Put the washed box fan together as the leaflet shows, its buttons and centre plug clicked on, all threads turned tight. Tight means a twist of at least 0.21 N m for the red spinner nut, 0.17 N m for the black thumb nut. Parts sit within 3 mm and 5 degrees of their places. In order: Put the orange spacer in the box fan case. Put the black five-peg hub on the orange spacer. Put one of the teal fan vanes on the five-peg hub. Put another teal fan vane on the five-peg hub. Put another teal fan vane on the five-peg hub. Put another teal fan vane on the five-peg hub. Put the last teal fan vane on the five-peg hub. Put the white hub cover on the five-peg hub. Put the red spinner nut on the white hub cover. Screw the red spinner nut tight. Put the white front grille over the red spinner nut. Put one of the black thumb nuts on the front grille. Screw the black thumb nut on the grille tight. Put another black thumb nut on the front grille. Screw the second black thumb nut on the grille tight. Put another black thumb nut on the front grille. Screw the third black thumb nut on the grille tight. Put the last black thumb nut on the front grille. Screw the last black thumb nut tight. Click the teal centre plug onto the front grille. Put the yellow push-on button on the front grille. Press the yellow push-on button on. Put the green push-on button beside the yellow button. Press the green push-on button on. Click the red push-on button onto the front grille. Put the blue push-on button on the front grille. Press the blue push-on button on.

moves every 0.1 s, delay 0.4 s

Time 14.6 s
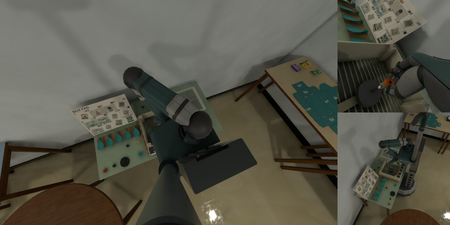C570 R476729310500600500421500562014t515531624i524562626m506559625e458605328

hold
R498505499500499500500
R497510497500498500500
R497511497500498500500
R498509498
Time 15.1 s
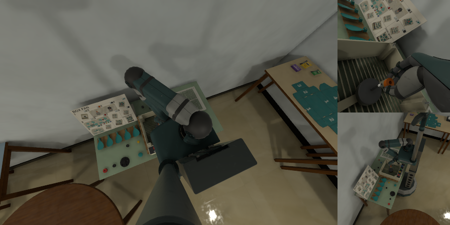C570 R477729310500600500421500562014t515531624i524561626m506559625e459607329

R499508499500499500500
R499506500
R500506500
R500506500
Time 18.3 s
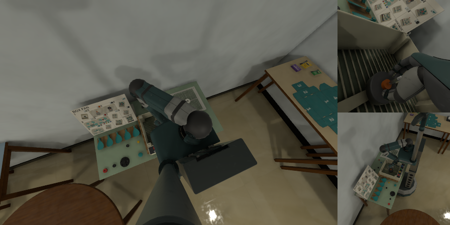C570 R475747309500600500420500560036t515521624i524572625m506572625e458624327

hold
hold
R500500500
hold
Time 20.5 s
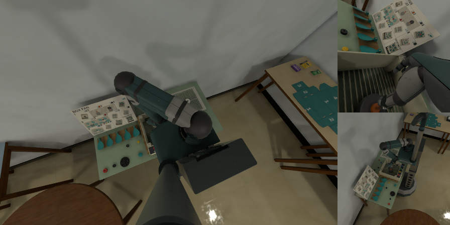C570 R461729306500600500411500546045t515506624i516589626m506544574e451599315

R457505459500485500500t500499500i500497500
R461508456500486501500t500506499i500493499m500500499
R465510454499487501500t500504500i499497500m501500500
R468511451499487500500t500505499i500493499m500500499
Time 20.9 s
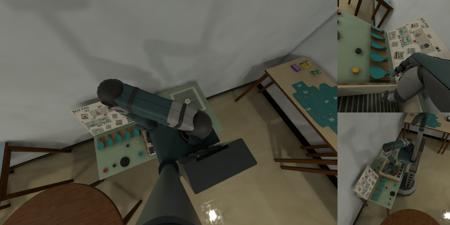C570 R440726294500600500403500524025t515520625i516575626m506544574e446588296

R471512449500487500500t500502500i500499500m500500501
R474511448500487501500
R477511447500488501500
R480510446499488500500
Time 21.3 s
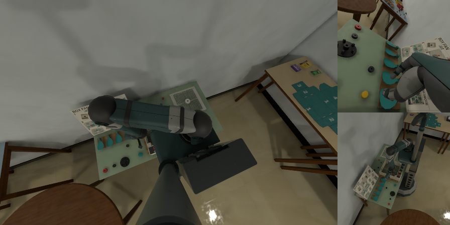C570 R423730276500600500400500503015t515525624i516567625m506544574e443589279

R484510448499489500500
R489508457499491500500
R493506469500494500500
R497502483
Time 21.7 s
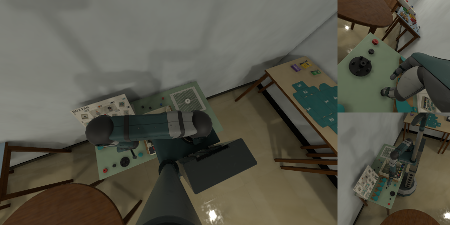C570 R412735255500600500401500484012t515527624i516566625m506543574e443594264

R500500493499499501500
R501500498
R501500500500500500500
hold
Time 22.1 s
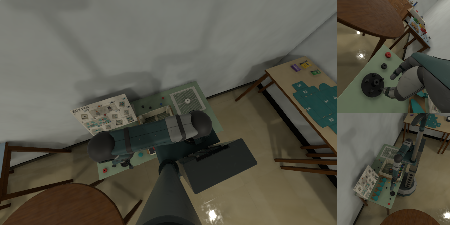C570 R406738238501600501404501472012t515527624i516566625m506544575e445598253

hold
R496514499
R493529497
R493537497
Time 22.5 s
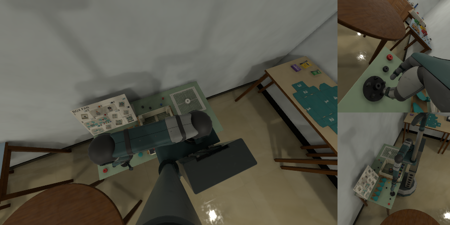C570 R406738236500600500404500471012t515527624i516566625m506544575e445598252

R494535498
R497527499
R500518500
R500509500
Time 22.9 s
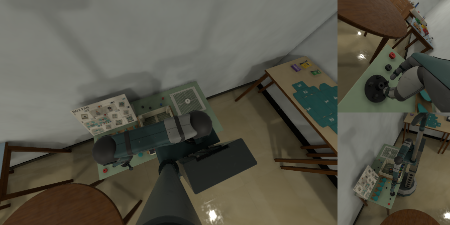C570 R404746235501600500404501471012t515527624i516566625m506544575e444604251

hold
hold
Rt500499500i500495500
hold
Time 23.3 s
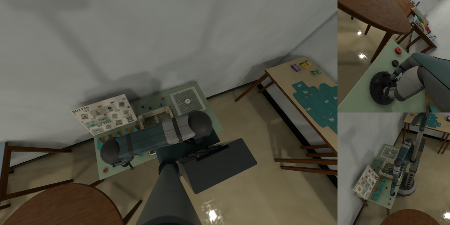C570 R403757234500600500404500471012t515527624i516566625m506544575e444617251

Ri500495500
Ri500495500
Ri500495500
Ri501494500
Rt500503500i500497499
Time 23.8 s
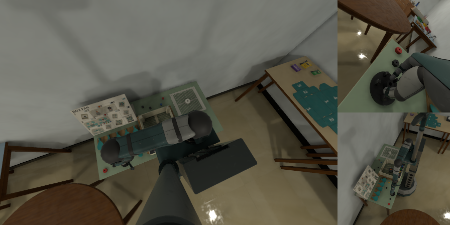C570 R403757234500600500404500471011t515527624i516563626m506544575e444617251

Rt501511498i502491497m500500498
Rt502518495i503486494m500500497
Rt502519494i503483493
R501499500t502519495i503482493m500500497
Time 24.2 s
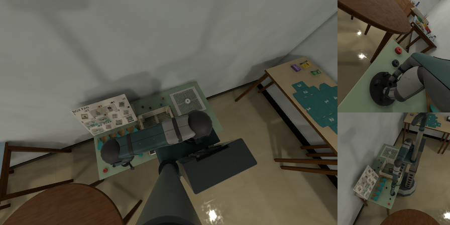C570 R403757234500600500404500471010t515526624i516558626m506544575e444617251

R501492500t501513497i501487496m500500497
R500485500t501508498i500492497m500500497
R499482500t503508498m500500497
R500484500m500500497
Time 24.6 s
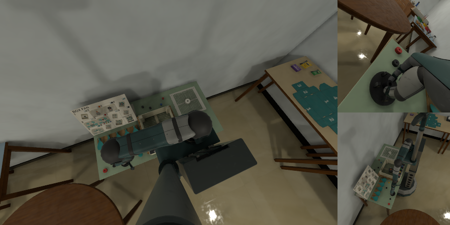C570 R403757234500600500404500471006t515529624i517557625m506544572e444617251

R500489500m500500497
hold
Ri501492498m500500497
hold
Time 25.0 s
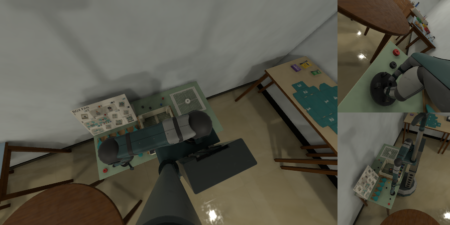C570 R403752234500600500404500471007t514528624i516557625m506544569e444612251

R501499502
R503495511500502500500m500501498
R506490523500505500500
R510485535500507500500
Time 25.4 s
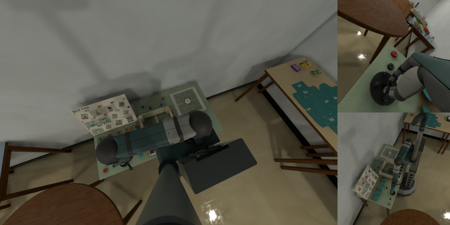C570 R403749234500600500404500471007t515528624i516557625m507544565e444610251

R513481544500509500500
R517479548500510500500t501510498i501490497
R519478549500511500500t501511497i502488496
R522477548500511500500t501513497i502487495
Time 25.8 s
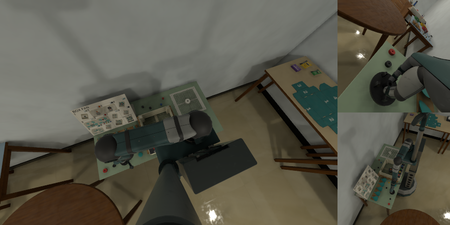C570 R405747239500600500403500474008t516528624i516558626m507545563e443607254

R524477546500511500500t502515496i503485494
R526478545501511500500t503517495i503484493
R529479544501511499500t503519494i503483493
R532481543500512499500
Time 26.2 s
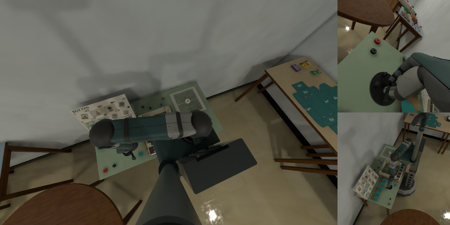C570 R411739258500600500401500488008t515528624i516557626m507545563e442598266

R535483542500513500500
R538487540500513500500
R541491538501513500500
R544495535501514500500
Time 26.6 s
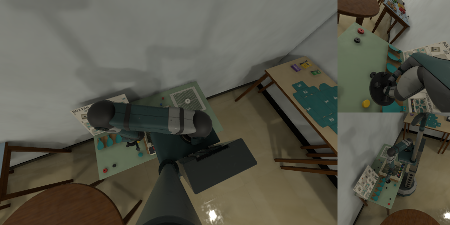C570 R422729276500600500400500504007t515528624i516556625m507545563e444589279

R547498532500514499500
R549500529500515499500
R551502525500515500500
R551504520501515500500
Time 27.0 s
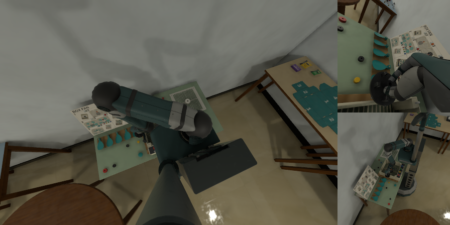C570 R438723293499600500403500523007t515529624i516557625m507545563e447585295

R548507515501515500500
R537510510500512500500
R525511505500508499500t503516496i503485495
R512508503t502510498i502491497
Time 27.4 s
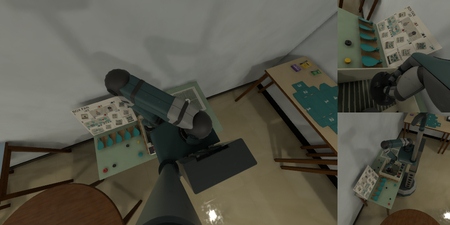C570 R458723304500600499410500544007t515529624i516557625m507545563e451591312

Rt502508498i501492497
hold
hold
R500503500
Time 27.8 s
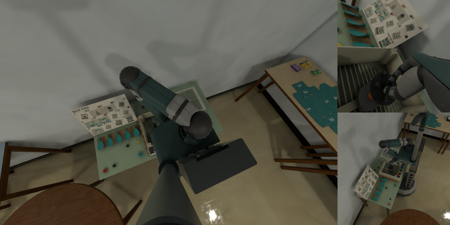C570 R473727308500600499419500559007t515529624i516557626m507545563e456603325

R500507501
R500507501
R500505501
R500505500
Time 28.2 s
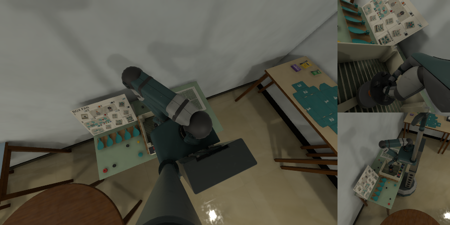C570 R474728309500600500419500559008t516528624i516557625m507545563e457604327

R500505500
R500505500
R500504500
hold
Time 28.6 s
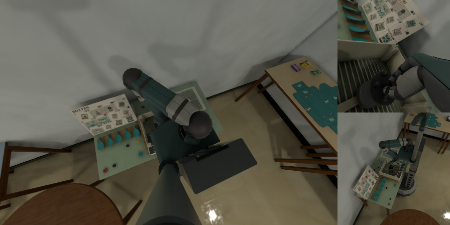C570 R474730309500600500419500559008t516528624i516557625m507545563e457606327

hold
hold
R501510500
R501520500
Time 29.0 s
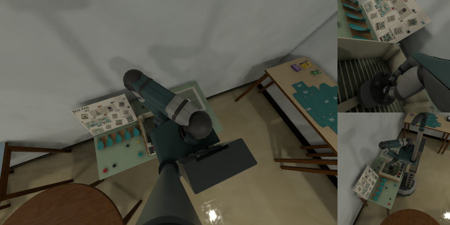C570 R474732309500600500419500559008t516528624i516557625m507545563e457609327

R500524500
R500522500t500510498
R501517500t501512497i502489496
R501510500t500507498i501494498
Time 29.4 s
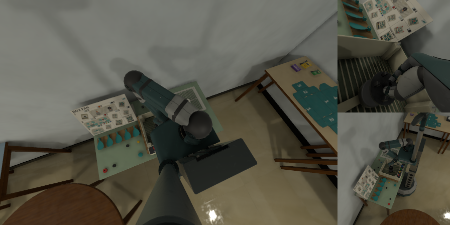C570 R474735309500600500419500559008t516528624i516557625m507545563e457610327

R500504500t500502500i500498500
Rt501499500i500501500
Rt501496500i500503500
hold
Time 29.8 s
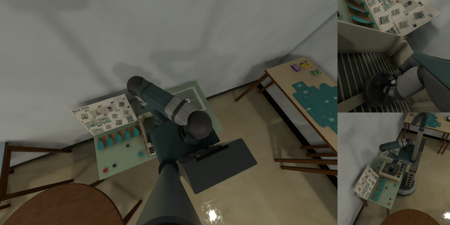C570 R475744309500600500419500559007t516529624i516557625m507545563e457619327

Rt500498500
hold
R502498499
R503495498
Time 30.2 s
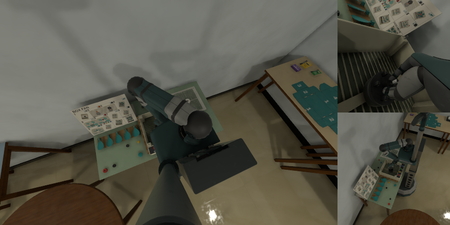C570 R474744309500600500419500559011t516526624i516560626m507545563e457620327

R502487498
R499479499500499500500t499495500i499506500m500500502
R487474498501494500500t499499500
R474474495502489500500t499502500m500499507
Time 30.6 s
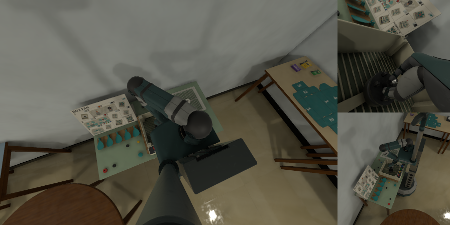C570 R475744309500600500419500559012t517526624i516561626m507545563e457620327

R461478492502485499500m500499504
R454483490503482499500m500499507
R449486489504482499500m500500505
R447489489504482499500m500500505
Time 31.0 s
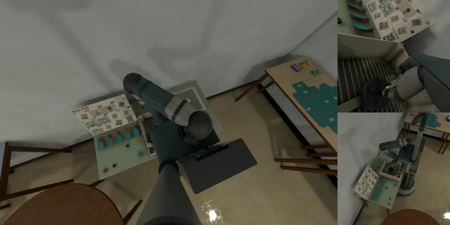C570 R471735308500600501416500555017t516523624i515566626m507545564e455612325

R446492488505483500500
R446494488505484500500
R446498488505485500500
R445501488505485500500
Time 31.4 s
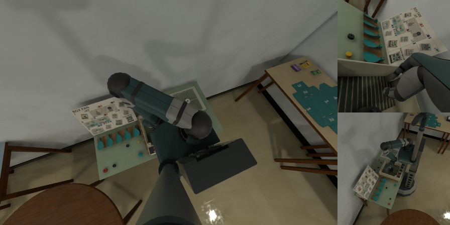C570 R452728304501600506405499532014t515526624i515567626m507543572e449595311

R446505488505486500500
R447508488506487500500
R447510488506487501500
R448512488506487501500
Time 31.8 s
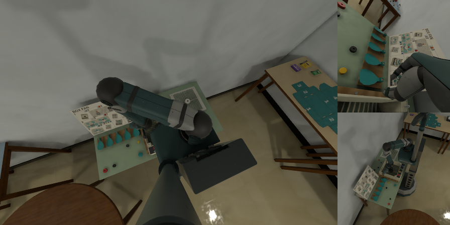C570 R429726300500599514400498508014t515526624i515567626m507543574e447587299

R449513488505488501500
R449514488505490501500
R448515488505490501500
R449515488505491501500
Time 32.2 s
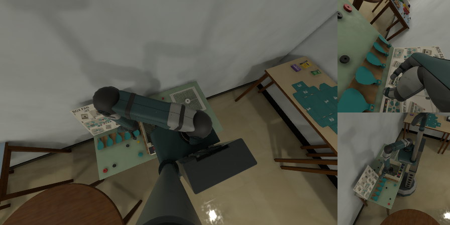C570 R406730296496597522401499488014t515526624i515567626m507544574e445589291

R450514489504492501500
R452513490503493501500
R461511491502495501500
R473508493501497501500
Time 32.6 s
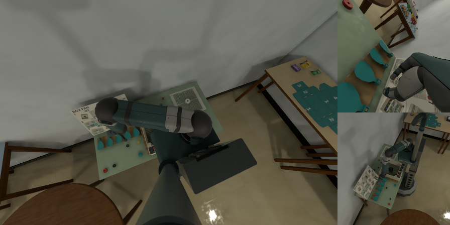C570 R384736291492595529404500473014t515526624i515567626m507544574e442599285

R486504496
hold
hold
hold
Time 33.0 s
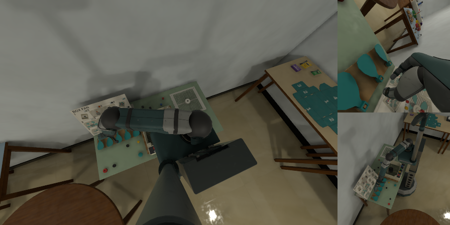C570 R366741287489594532406501465014t515526624i515567626m507544574e441612282

R496510500
R492521501
R493526501501499500500
R495525500
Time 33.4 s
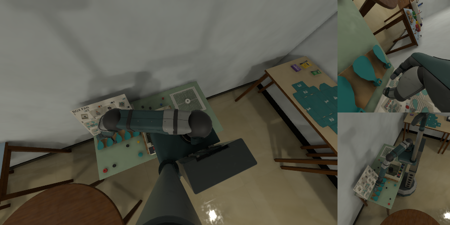C570 R363742287488594532407500464014t515526624i515567626m507544574e440615281

R498520500500500501500
R500514500
R500507500
hold
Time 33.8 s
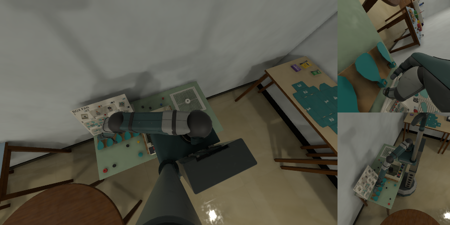C570 R361750287488594532407501463014t515526624i515567626m507544574e441624281

hold
Rt500505500i501493500
hold
Rt500505500i501493499
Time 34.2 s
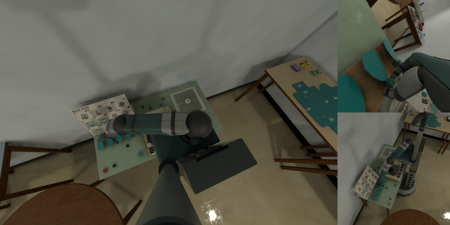C570 R360756287487594532407500464014t515526624i515567626m507544574e443632281

Rt500504500i501493500
Rt500504500i500498500
Rt500504500
R501500500t500503499i500494498
Rt500506498i501490497m500500497
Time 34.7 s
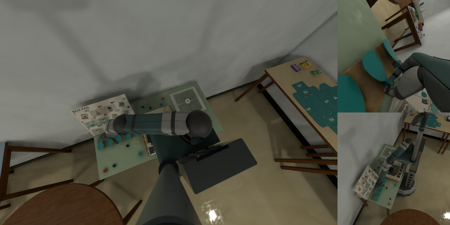C570 R360755287487594532407500464007t515531624i516561626m507544574e443632281

Rt500506498i501489497
R500498500t501508498i502489497m500500497
R500496500t501509498i502490497m500500497
R500493500m500500497
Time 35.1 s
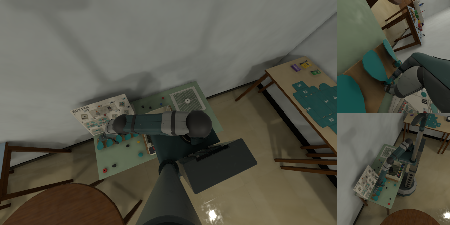C570 R360755287487594532407500464004t515533625i515560626m507544574e443632281

R500492500i501491497m500500497
R500491500
R500490500m500500497
R500489500
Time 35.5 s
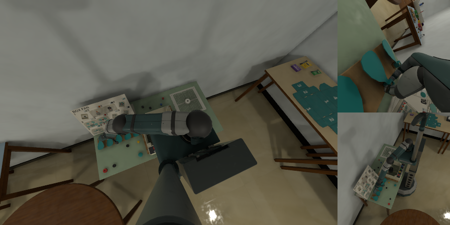C570 R360754287487594532407500464004t515532625i516558626m507544570e443631281

R501491500
R500494500m500500497
hold
hold
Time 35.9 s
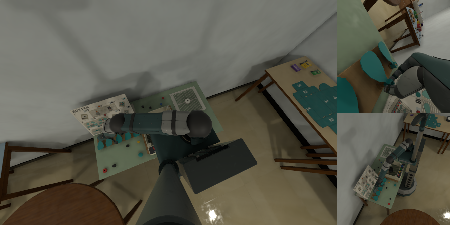C570 R360751287487594532407500464004t515532625i516558626m507544566e442627281

hold
R510495508500502499500t501514496i502487496m500501500
R522490515500503499500t501517494i503484494
R533485523499505500500
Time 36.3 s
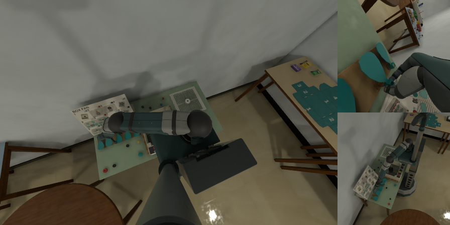C570 R360749287487594532407500464004t515532625i516558626m507544563e441624281

R539483528499507499500t501517494i503482493
R542481531499508499500
R544481532499508499500
R544481532499509499500
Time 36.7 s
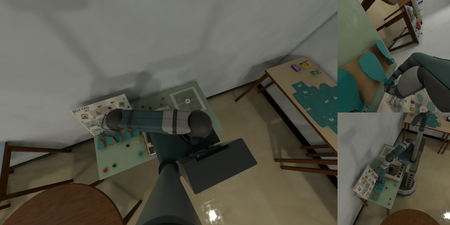C570 R366746291489594532406500466003t515533624i516558626m507545563e441619283

R544481533499510498500
R543481533499510498500
R544480533499510498500
R544480533499511499500
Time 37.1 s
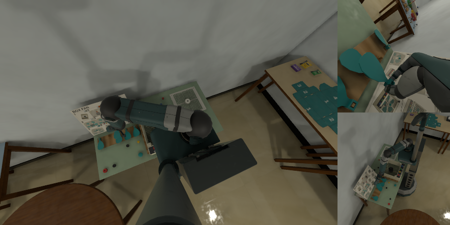C570 R384738303493595532403500478003t515533624i516558626m507545563e442605291

R544481533498512499500
R544481533498512499500
R544481533499512499500
R544482533499513499500
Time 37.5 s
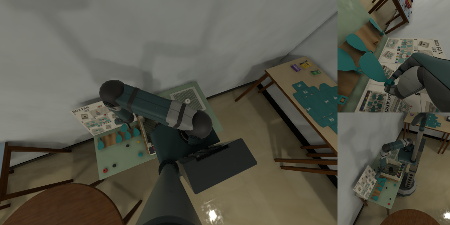C570 R403730316499595530400502492003t515533624i516558626m507545563e446593300

R545484531499513499500
R549489519499511499500
R552496504500508499500
R548506485
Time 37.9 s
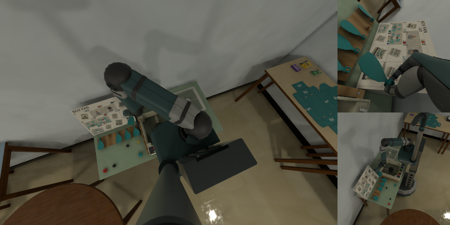C570 R421722329505596528400502510003t515533624i516558626m507545563e453582311

R542514471500499499500
R538518463500497499500
R537518461500496500500
R537518461500495500500
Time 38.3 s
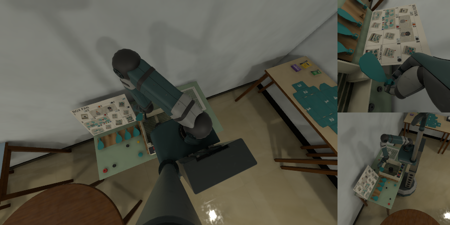C570 R441718334509596526403503524003t515533624i516558626m507545563e461577319

R536518461500494500500
R535518461500493500500
R533518463500493500500
R525520473500495500500
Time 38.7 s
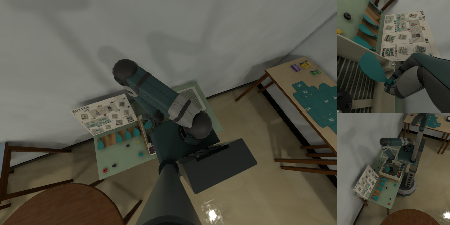C570 R458725319508596526402503519003t515533624i516558626m507545563e456588320

R515520485500497500500
R506513494
Rt503517495
R500500499499500499500
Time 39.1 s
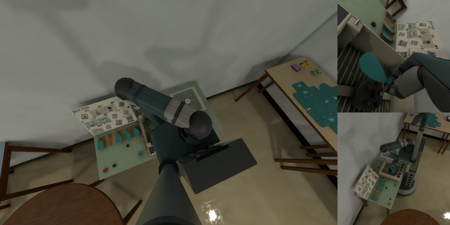C570 R472733303506596527401503510003t515533624i516558626m507545563e450608315

hold
hold
R500504500501499501500
R500508499
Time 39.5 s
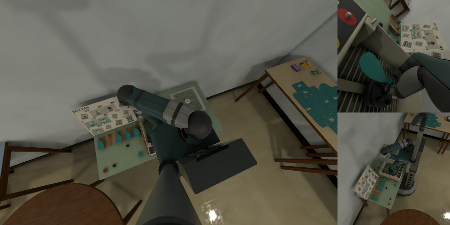C570 R474737301505596527400503508004t515533624i516558626m507545563e449618313

R500508499501499501500
R499506500
R500505500
R500505500
